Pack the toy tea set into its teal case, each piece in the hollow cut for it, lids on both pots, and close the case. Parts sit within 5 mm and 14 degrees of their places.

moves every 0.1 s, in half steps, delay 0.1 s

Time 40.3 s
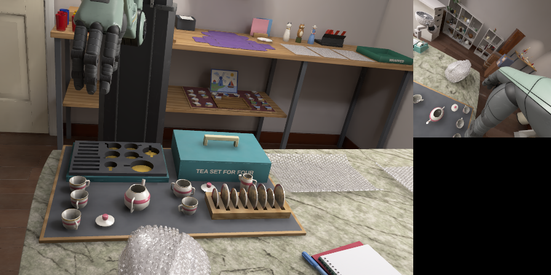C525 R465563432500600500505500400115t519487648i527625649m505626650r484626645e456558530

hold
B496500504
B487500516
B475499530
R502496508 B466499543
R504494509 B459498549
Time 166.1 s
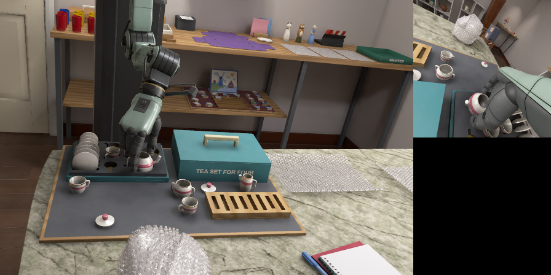C525 R480630471502600500464501407041t520515649i519596650m508553585r487549577e458582582

R501468498m500500503r500500502
R506460494500498500500
R518460480502494501500
R531468465502488501500
R549480447500482500500
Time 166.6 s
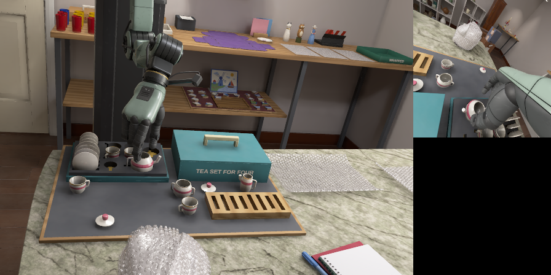C525 R484619467502600500468501405040t519516649i519596650m508553589r487549579e461582576

R563492434500476500500
R568496426499474502500
R569500424499472502500
R570508425500472500500
R568518428498474499500
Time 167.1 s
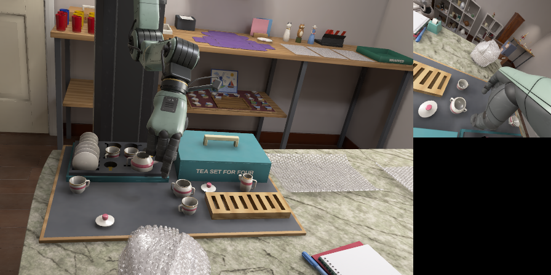C525 R501619449500600501490501400040t519516649i519596650m508553589r487549579e467577560

R558530439498478499500
R547536451498482499500
R528532470498488499500
R512522486
R505512496
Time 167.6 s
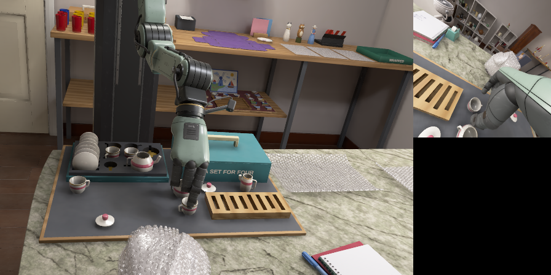C525 R513626435499600502507502400040t519516649i519596650m508553589r487549579e474569544

R500504500498500499500
hold
hold
R500502500t500502500i500498500
Rt500505500i500495500
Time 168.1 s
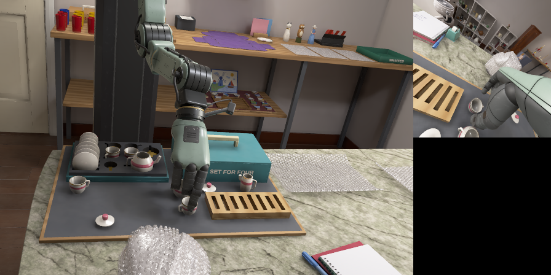C525 R513627435500600501507501400040t519516649i519596650m508553589r487549579e474569544

R500506500
R500510500498500499500t500504500i500495500
R500514500t500501500i501498500
R499516502t500505499i501494499m500500499r500500499
R500514500t500502500i500498500m500500501r500499500
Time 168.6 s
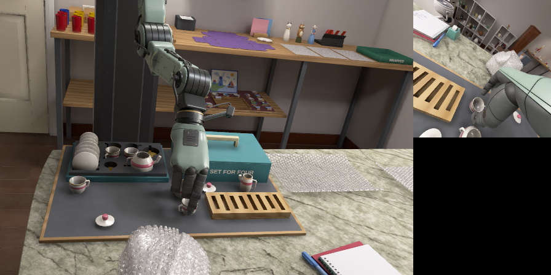C525 R514630435500600500507500400032t519521649i520591650m508553589r487549579e474569544

R500510500t500502500i500497500m500499500
R500504500t500499500i500501500m500500501r500500501
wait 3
Rt500502500i499499500
Rt500505500i499496500
Ri500496500
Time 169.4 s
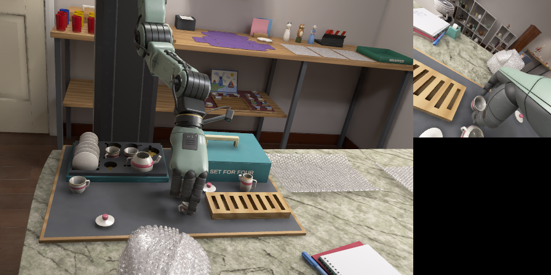C525 R513632435500600500507500400028t519523649i519589650m508552590r487548580e474569545

Rt500504500i500496500
Rt500504500i500496500
Ri500496500
Rt500504500i500496500
Rt500501500i500499500
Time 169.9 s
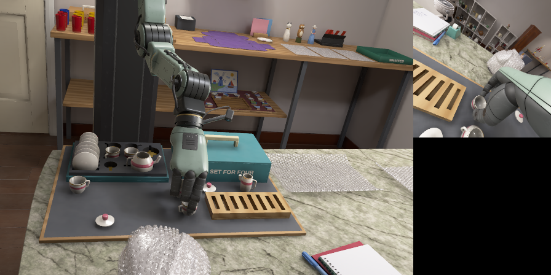C525 R513632435500600500507500400020t519529649i520584650m508552590r487548580e474569545

Rt500504499i500496499m500500498r500500498
Rt501508498i501492498m500499496r500500496
R500498500t501509498i501491498
R500492500t501510498i501491498m500500496r500500496
R498484503m500500496r500500497
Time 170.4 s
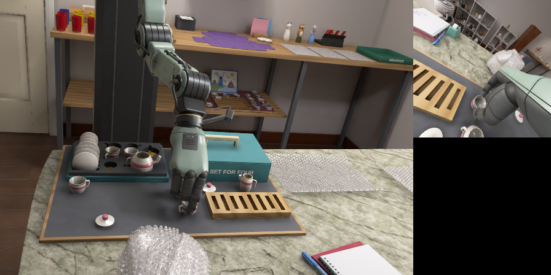C525 R513631435500600500507500400017t520531648i520582650m508552586r487549576e474569545

R490470510500504500500m500500496r500500497
R480458519500508500500m500500496r500501497
R467450534500514500500
R453448549502520501500m500500496r500501497
R443448560502524501500
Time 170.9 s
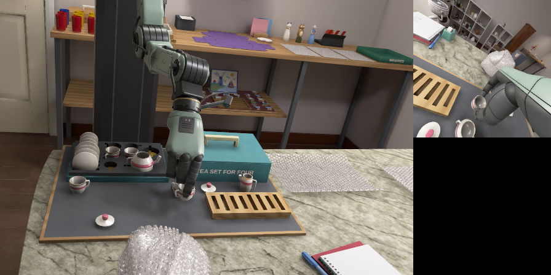C525 R508621441501600499499499400017t519531648i520582649m508552580r487550571e471574553

R437454566502526501500m500501497r500501497
R434468568502528501500
R435480566502528501500
R435490566502528501500m500501499r500501499
R434498568502528501500
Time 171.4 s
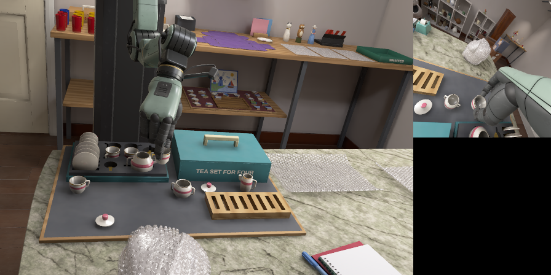C525 R492611457501600499476499403018t519531648i520582649m508553577r487551568e465579565

R434502568501528503500
R434502568501528503500
R434508568503528502500
R435518566503526502500
R436528565502526501500
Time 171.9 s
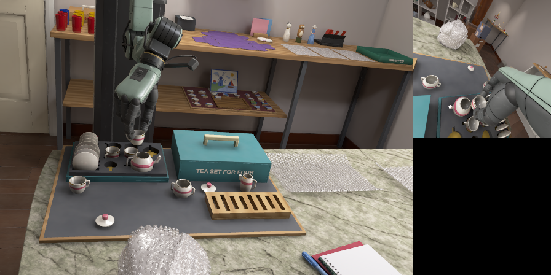C525 R474612476500600499451499413018t519531648i520582649m508554576r487552567e458583583

R439538562502526501500
R450542552501522503500
R463540541499516502500
R477532524500510500500
R490522510
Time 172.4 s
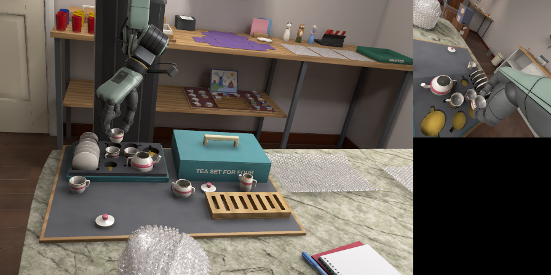C525 R459621492500600499434499425018t519531648i520582649m508554576r487552567e453583599

R496510502502502501500
hold
hold
R502502501500498500500
R503508502
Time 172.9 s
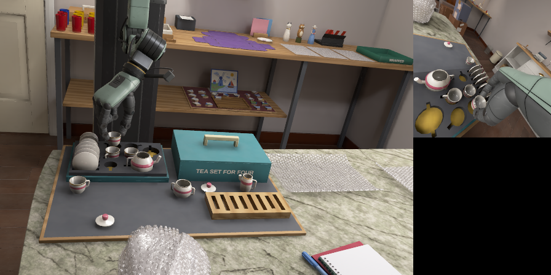C525 R457624493500600500432500427018t519531648i520582649m508554576r487552567e452583600

R502514501500498500500
R500516500
R500516500
R500516500
R500512500
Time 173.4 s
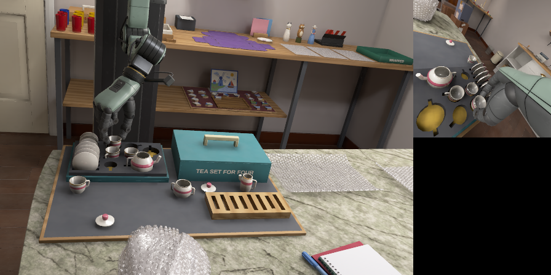C525 R458628493500600500433500426018t519531648i520582649m508554576r487552567e452583601

R500508500
R500504500
hold
hold
Rt501507499i501493499
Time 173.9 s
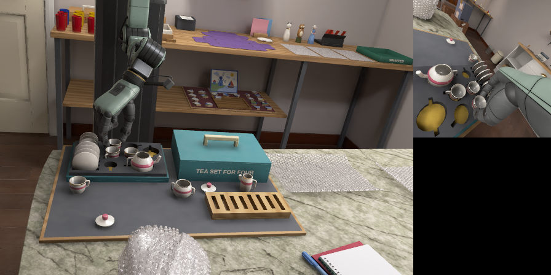C525 R458630493500600500433500426018t519531648i520582649m508554576r487552567e452583601

Rt500502500i500498500
Rt500499500i500501500
hold
Rt500499500i500501500
Rt500499500i500501500
Rt500497500i500503500
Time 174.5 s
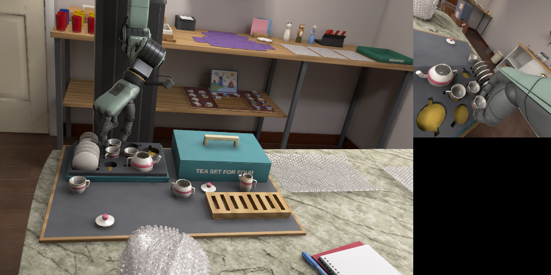C525 R458630493500600500433500426021t519529649i520584650m508554576r487552567e452583601

Rt500494500i500506500m500499504r500499503
Ri500505500m500500507r500497507
Rm500500507r500497508
Rm500500507r500499507
Rm500499506r500500505
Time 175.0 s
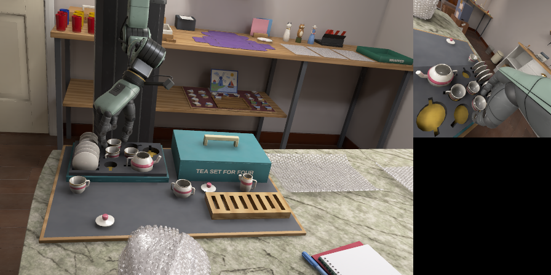C525 R458630493500600500433500426029t519523649i520590650m508553584r487548576e452583601

Rm500499505
R500490500r500500502
R501478498
R508464493t500499500
R520454486500498500500
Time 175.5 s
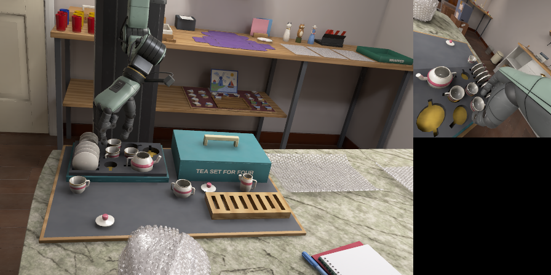C525 R458625493500600500433500426029t519523649i520590650m508552589r487549579e452583600

R539452467500496500500m500500501
R558458450500494500500
R574472439502492501500
R582486434502492501500
R584494433500492500500
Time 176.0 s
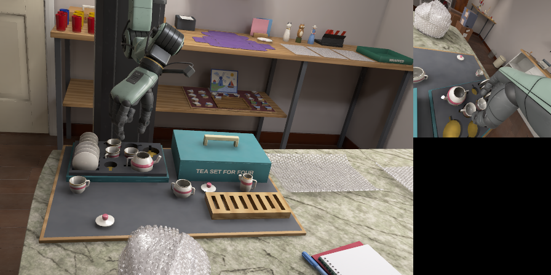C525 R473616481499600500437499422030t519522649i520590650m508552590r487549579e457583586

R584498433499490497500
R583500432499490497500
R583502430500492500500
R582512434500492500500
R576524440499492497500
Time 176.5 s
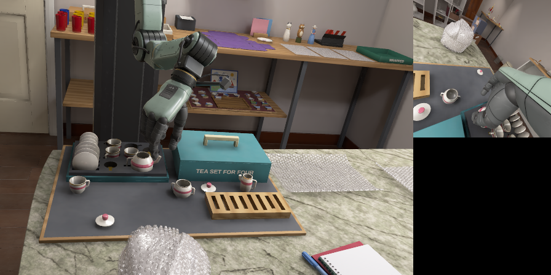C525 R496616462499600501443500418030t519522649i520590650m508552590r487549579e469578565

R560534451499494497500
R539540467498496499500
R519536483
R506526494
R500512500
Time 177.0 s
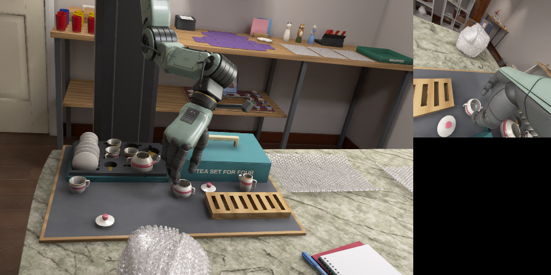C525 R509625452499600501447500415030t519522649i520590650m508552590r487549579e478573554

R499504502
hold
hold
R498502499t501497500i500503500
R498504499500498500500
R500506500t500498500
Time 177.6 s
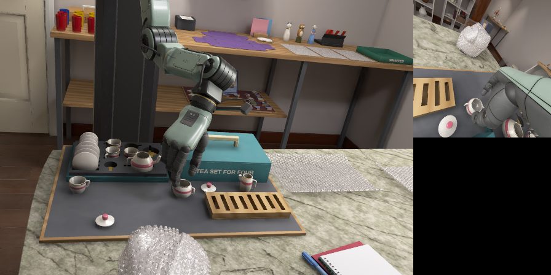C525 R509626452499600500447500415031t519522649i520591650m508552590r487549579e478573554

R499512502
R499516502499500497500
R500518500
R500518500500500500500
R500514500
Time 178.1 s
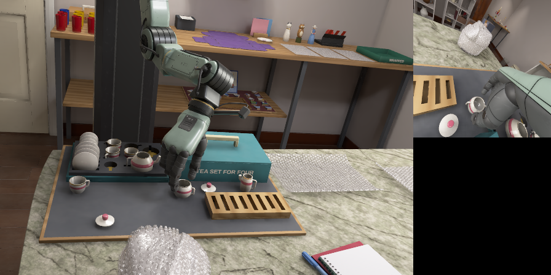C525 R509630452501600500447500415034t519520649i520593650m508552590r487549579e477573554

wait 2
R500500500
hold
Rt500502500i500499500
Rt500506500i500496500
hold
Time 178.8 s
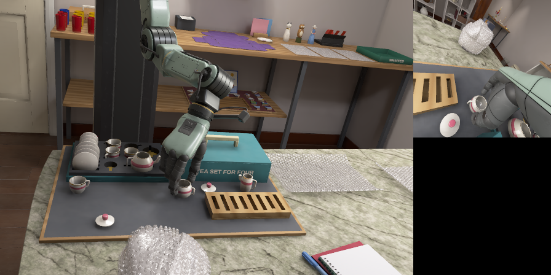C525 R509632452500600500448500415033t519521649i520592650m508552590r487549579e477573554

Rt500504500i500496500
Rt500504500i500496500
Ri500496500
Rt500504500i500496500
Rt500499500i499500500
Rt500504499i500497499m500500499r500500499
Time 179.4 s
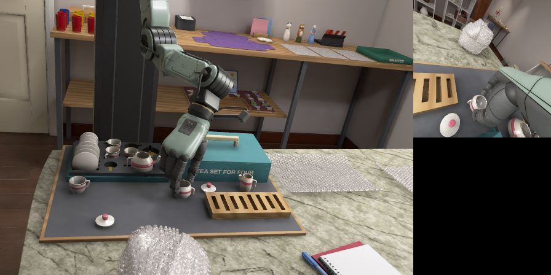C525 R509632452500600500448500415024t520527649i520586650m508552590r487549579e477573554

Rt501508499i501493499m500500496r500500497
R500498500t500510498i501491498r500500496
R499490502500498500500m500500496
R497478505500494500500t500510498i501490498m500500496r500500497
R494462510500486500500m500500496r500500497
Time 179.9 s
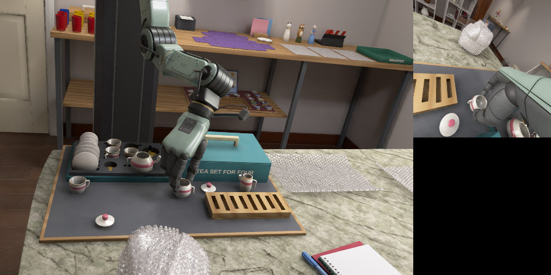C525 R508630452500600500449500414021t519529648i520585649m508552585r487549575e477573555

R491446516500478500500m500500496r500500497
R486436520500472500500m500500496r500501497
R483434525500466500500
R485438526500462500500t501509498i501491499m500500496r500501497
R485448526502462501500
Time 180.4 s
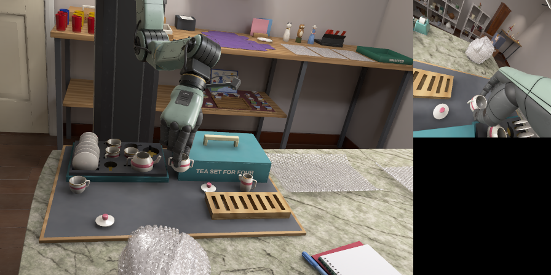C525 R505613458500600499476499403021t519529648i520585650m508552578r487550570e470578563

R482466527502464501500m500501498r500501497
R482482527501462498500
R483492525501462498500
R483498525500464500500
R483502525500464500500
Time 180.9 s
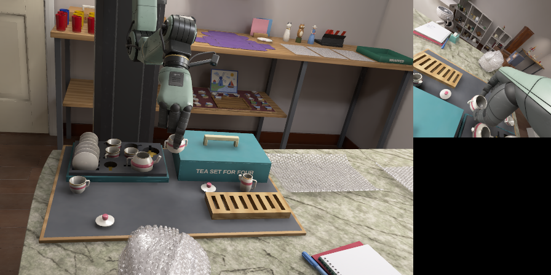C525 R501607465500600500509500400021t519529648i520585650m508553576r487551568e464580569

R485502526500462500500
R484500528502462501500
R482500527503464499500
R482500527501464498500
R483500525500462500500
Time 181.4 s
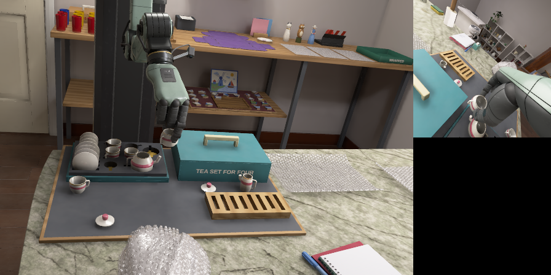C525 R496608473500600500544500410021t519529648i520585650m508553576r487551568e459581575

R483500525500462500500
R484500528502462501500
R484500528502462501500
R483500525503464499500
R483502525503464499500
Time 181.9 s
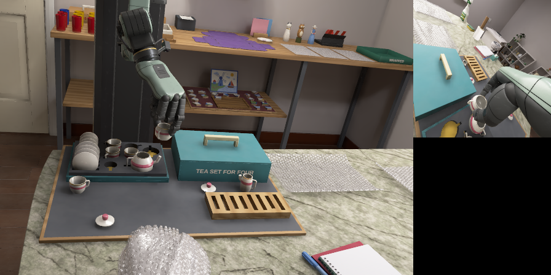C525 R492607480500600500574500432021t519529648i520585650m508553576r487551568e457582577

R483502525500462500500
R484508528500462500500
R484518528502464501500
R483534525502464501500
R483548525502464501500
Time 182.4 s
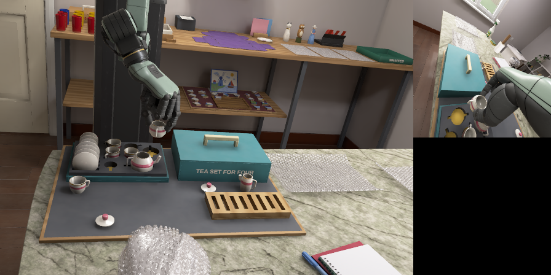C525 R487612488500600500594500466021t519529648i520585650m508553576r487551568e455582576

R485554522502468501500
R490552517500474500500t502509498m500501499r500501500
R493540512500484500500
R496526507502494501500
R499512502502498501500
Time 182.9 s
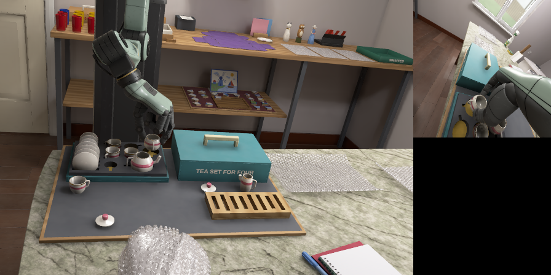C525 R484623493500600500599500486022t520529648i520585650m508554575r487552568e454582576

hold
hold
hold
R497502501499500497500
R496508500
R497512501
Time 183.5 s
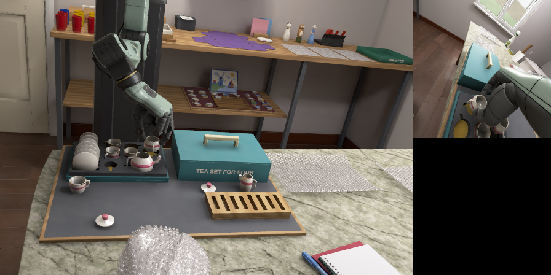C525 R484625493501600500599499486022t520529648i520585650m508554575r487552568e454582576

R500514500
R502516501
R502516501
R500512500
R500508500
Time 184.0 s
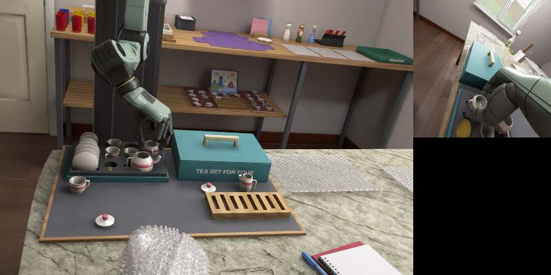C525 R484629493501600500599499487022t520529648i520585650m508554575r487552568e454582577

hold
hold
Rt500507499i501493499
Rt500502500i500497500
Rt500499500i500501500
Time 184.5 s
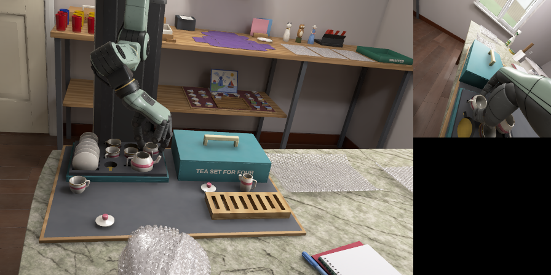C525 R484630493501600500599499487022t520529648i520585650m508554575r487552568e454582577

hold
Rt500499500i500501500
Ri500501500
Rt500497500i500503500
Rt500495500i500505500m500499504r500499503
Rm500498508r500499506
Rt500497500i500502500m500498509r500499506
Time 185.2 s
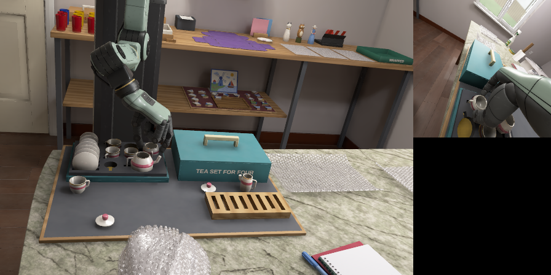C525 R484630493501600500599499487030t519523648i519590650m508553578r487551569e454582577

Rm500499508r500499507
Rm500500506r500499506
Rr500498505
R500492500
R500482500m500501501
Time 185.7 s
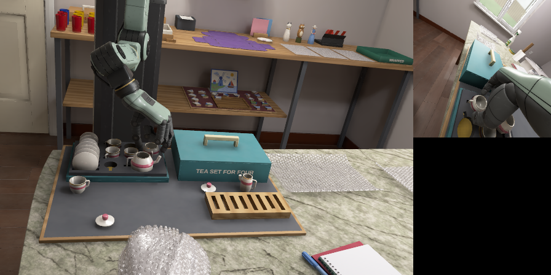C525 R484630493501600500599499487031t519522648i519591650m508552588r487549579e454582577

R505468499500498500500
R515458495500496500500
R536454486500492500500
R557456477502486501500
R574464471502482501500
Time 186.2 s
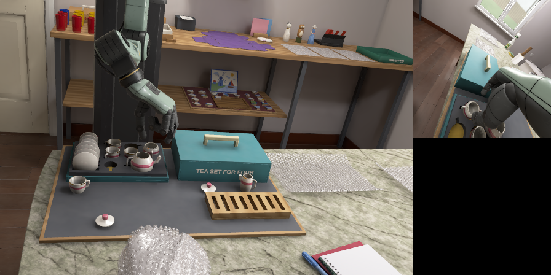C525 R488621491501600500599499490032t519521648i519591650m508553589r487548580e455581573

R586476466501478498500
R590488466501476498500
R591496465498476499500
R591500465498478499500
R591500465498478499500
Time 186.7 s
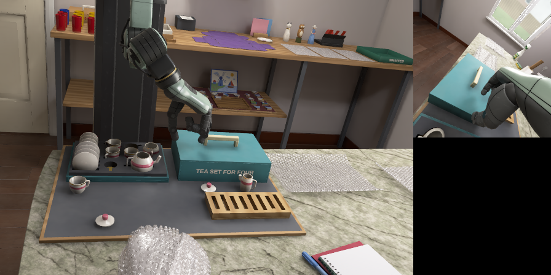C525 R511615482500600501599500511032t519521648i519591650m508553589r487548580e463576555

R592500463498478499500
R591502465499476497500
R583510467499478497500
R574518471498482499500
R565522475498484499500
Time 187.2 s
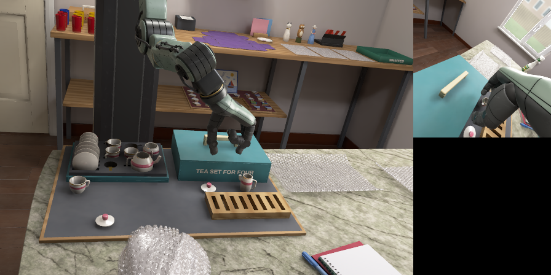C525 R536616473500600501595500533032t519521648i519591650m508553589r487548580e477563537

R551528479498488499500
R540530482498490499500
R526526487498492499500
R513520494
R504512498
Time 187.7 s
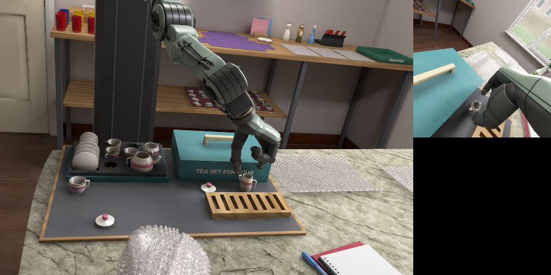C525 R550623467499600501590500544032t519521648i519591650m508553589r487548580e488549524

hold
R499500502498500499500
hold
hold
R498500499t500501500i500498500
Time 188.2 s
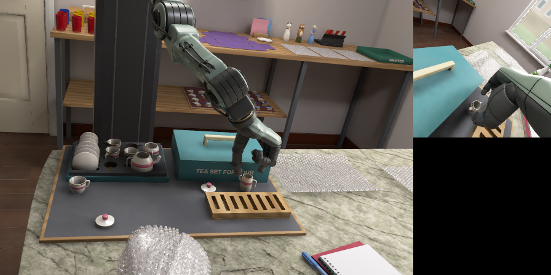C525 R551624467500600500590500544032t519521648i519591650m508553589r487548580e488549524

R498502499t500505500i500494500
R498508499
R500512500t500504500i500496500
R500516500t500501500i500497500
R500518500t501505500i501493499m500500498r500501498
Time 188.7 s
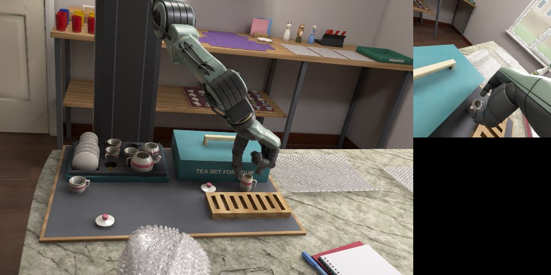C525 R550626467500600500590500544025t519526648i520586650m508553589r487548580e488549524

R500516500t500501500i500499500m499500500r500501500
R500512500r500500501
R500506500
R500502500m500500501
hold
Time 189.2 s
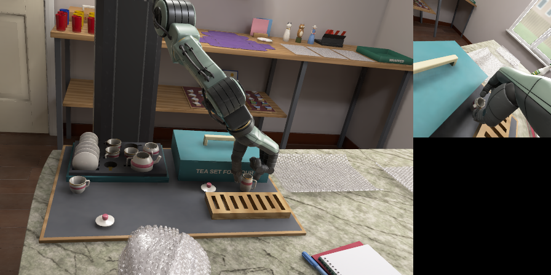C525 R550630467500600500590500544022t520527649i520584650m508553589r487548580e489547523

hold
Rt500503500i500496500
Rt500505500i501494500
hold
Rt500504500i501494500
Rt500504500i500495500
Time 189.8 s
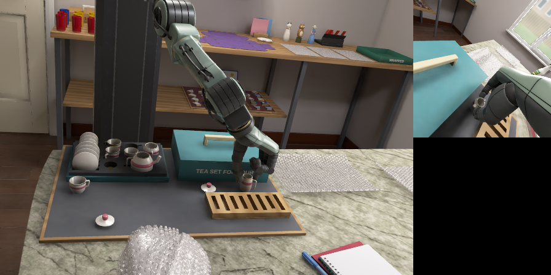C525 R550630467500600500590500544015t520532648i521579650m508553590r487548580e489547523

Ri500494500
Rt499500500i500498499
Rt500504499i501495498m500500499r500500498
Rt500508498i501492497m500499496r500500496
Rt501511497i501491497
